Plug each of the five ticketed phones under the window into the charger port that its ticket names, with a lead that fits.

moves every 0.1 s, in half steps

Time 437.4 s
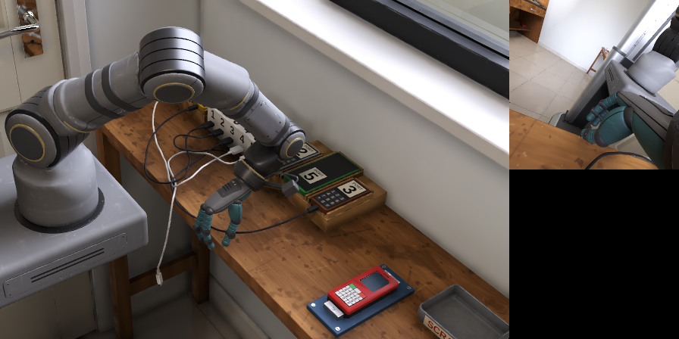C537 R491718488495597475406487468014t513526604i518553605m504553605e474623474

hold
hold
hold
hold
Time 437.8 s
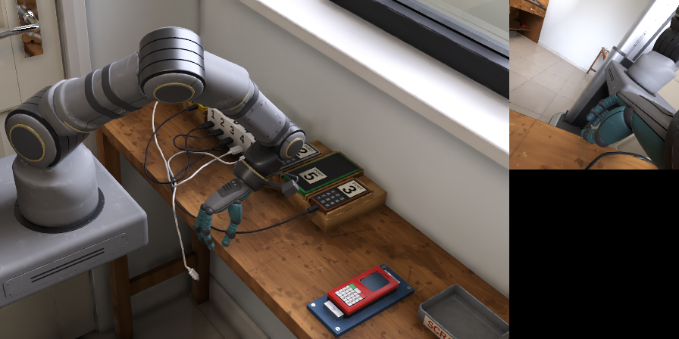C537 R491718488495597475406487468014t513526604i518553605m504553605e474623474

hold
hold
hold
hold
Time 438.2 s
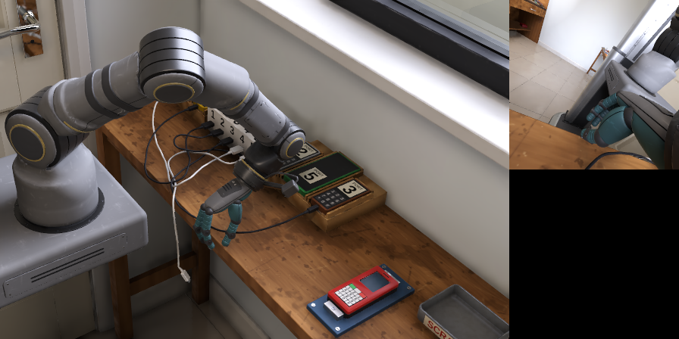C537 R491718488495597475406487468014t513526604i518553605m504553605e474623474

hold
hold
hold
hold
